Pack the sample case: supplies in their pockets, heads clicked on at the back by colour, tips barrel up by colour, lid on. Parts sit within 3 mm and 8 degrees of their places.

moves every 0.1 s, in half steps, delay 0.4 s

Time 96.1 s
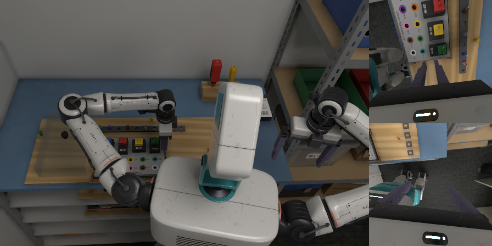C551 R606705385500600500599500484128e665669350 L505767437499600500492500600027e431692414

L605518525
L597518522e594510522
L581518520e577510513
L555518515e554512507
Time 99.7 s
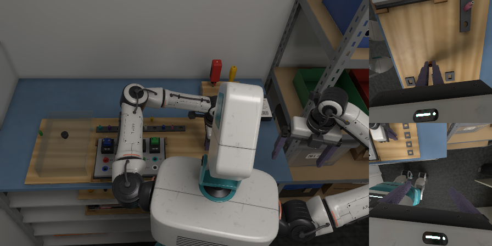C551 R607705385500600500599500484128e665669350 L547780446500600501492499600012e474696433

L396480477e407496453
L396482477e407502444
L397484478e409508437
L396490479e413516431
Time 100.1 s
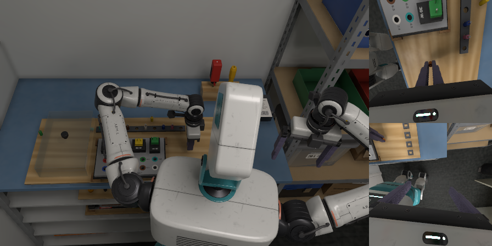C551 R606705385500600500599500484128e665669350 L526775441501600501492499600012e453692428

L396496479e418522424
L397502478
L397506478
L395508478
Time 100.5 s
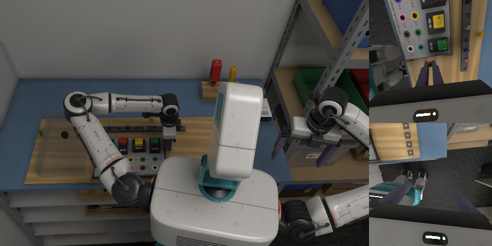C551 R606705385500600500599500484128e665669350 L503771436501600501492499600012e432692415

L397510478
L404510480
L413512483
L437512488
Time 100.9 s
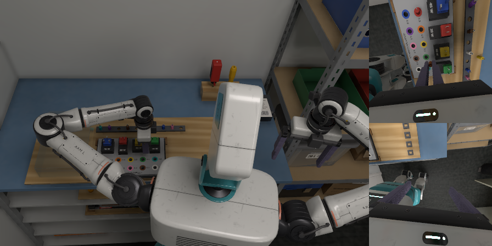C551 R606705385500600500599500484128e665670350 L478771431501600501492499600012e411702390

L463512493
L485510498
L497510500499500501500
L500506500
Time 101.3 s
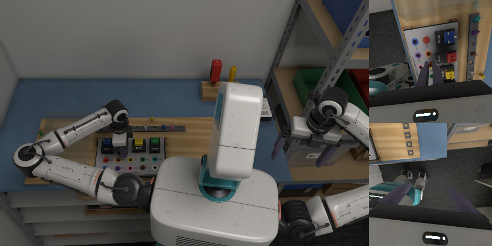C551 R606705385500600500599500484128e665670350 L460773427501600501492500600012e405709375

L500504500
hold
hold
hold
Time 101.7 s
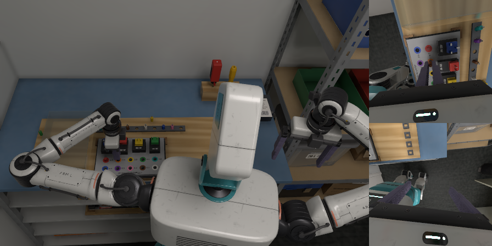C551 R606705385500600500599500484128e665669350 L455776426500600500492500600012e404711371

L500504500
L500508500
L500512500
L500514500
L500516500
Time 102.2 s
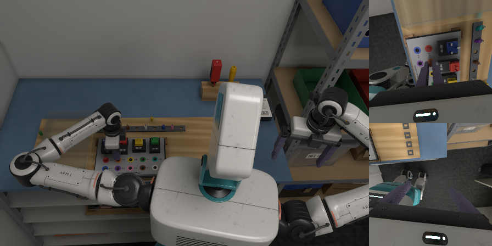C551 R606705385500600500599500484128e665669350 L455776426500600500492500600012e404711371

L500516500
L500512500
L500506500
hold
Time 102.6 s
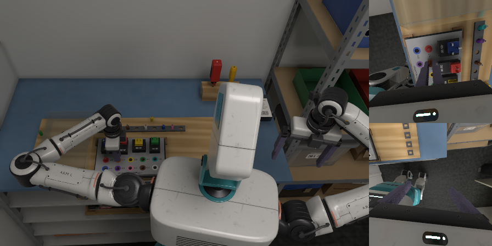C551 R606705385500600500599500484128e665669350 L455779426500600500492500600012e404711371

hold
L500502500500500500510
hold
hold
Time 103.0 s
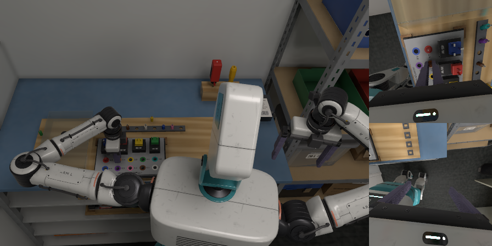C551 R606705385500600500599500484128e665669350 L455781426500600500492500600012e404711371

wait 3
L501486501
L501460504
L511440520500500500506
L523434545500502500500
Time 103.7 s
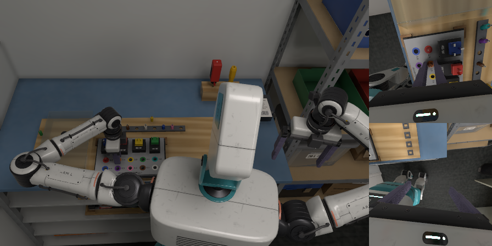C551 R606705385500600500599500484128e665669350 L455781426500600500492500600022e404711371

L536448568500504500500e526454577
L545470586500506500500e537448592
L549488596500506500500e548452595
L552506597500506500500e555462591
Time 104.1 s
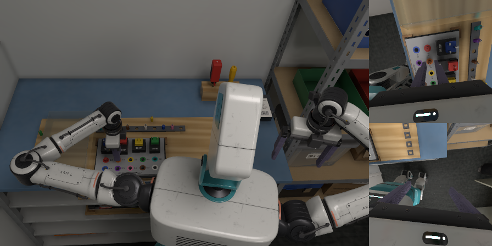C551 R606705385500600500599500484128e665669350 L457772429500600500493500600028e405708377

L550512598501506499500e559474584
L551516595501506499500e565482579
L549520596503506500500
L550524598503506500500
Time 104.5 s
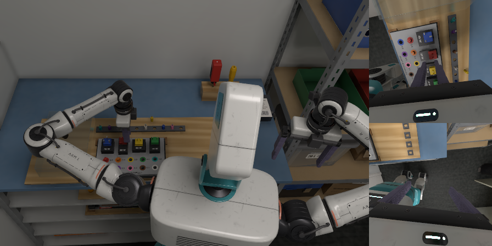C551 R606705385500600500599500484128e665669350 L466766446500600499496501600028e412699393

L547528588503506500500
L537528572503506500500
L524526552
L512524527
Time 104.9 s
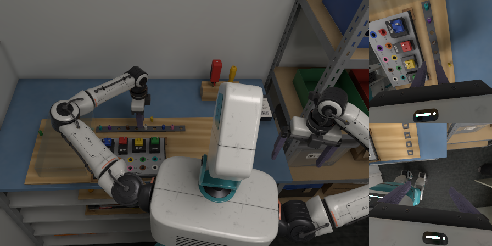C551 R606705385500600500599500484128e665670350 L477769467500600499501501600028e427695412

L504518510
L500510503
L499504501
hold
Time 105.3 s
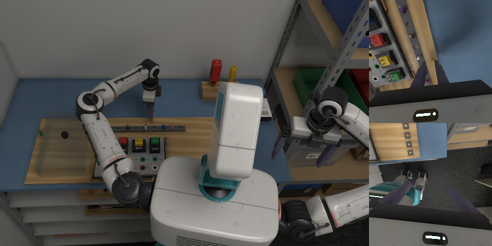C551 R607705385500600500599500484128e665669350 L485774483500600499505501600028e442698423

hold
L499512499e500498500
L499522499500502500500
L500528500
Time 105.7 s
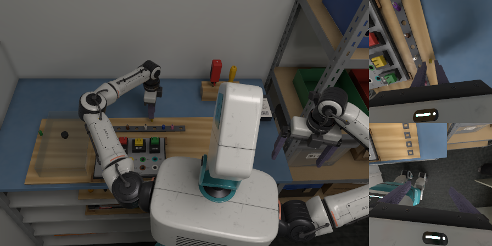C551 R606705385500600500599500484128e665670350 L486777485500600500505500600028e443699424

L501530501
L500522500
L500512500
hold
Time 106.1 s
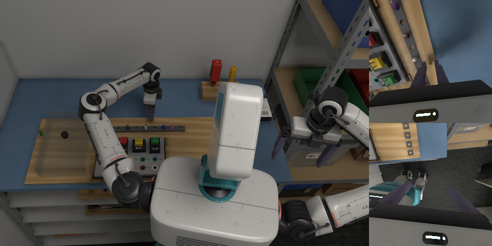C551 R606705385500600500599500484128e665669350 L486781485500600500506500600028e443700424

hold
L500500500500500500473
hold
hold
